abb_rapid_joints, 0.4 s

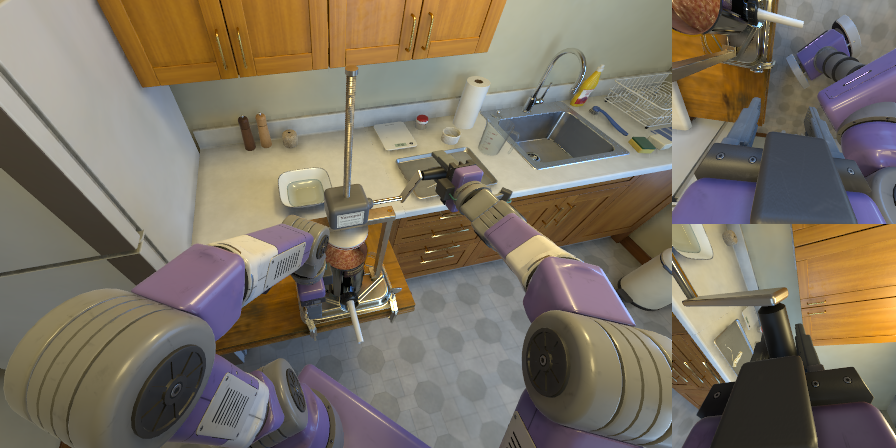R joints -41 38 -27 93 -56 -33 -46, 616 128 516, 68 72 -16, 12 11 99, 32. L joints 54 -21 43 141 -7 50 -53, 244 236 346, -1 -1 -100, -71 -71 1, 64. Torso joints 398. Camera 34 41 967, 53 33 -78, 53 -85 0
T_ROB_R: MoveAbsJ [-41.3,38.1,-26.8,93.3,-56.0,-32.9,-46.3], vmax, fine, tool0;
T_ROB_R: g_MoveTo 32.1;
T_ROB_L: MoveAbsJ [54.0,-20.6,43.1,141.2,-6.9,50.4,-52.9], vmax, fine, tool0;
T_ROB_L: g_MoveTo 64.0;
Set_torso [398.4];

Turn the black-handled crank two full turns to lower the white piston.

T_ROB_R: MoveAbsJ [-40.6,37.0,-31.4,111.3,-46.8,-47.0,-61.2], vmax, fine, tool0;
T_ROB_R: g_MoveTo 24.0;
T_ROB_L: MoveAbsJ [54.3,-20.1,43.4,140.9,-7.3,50.3,-52.6], vmax, fine, tool0;
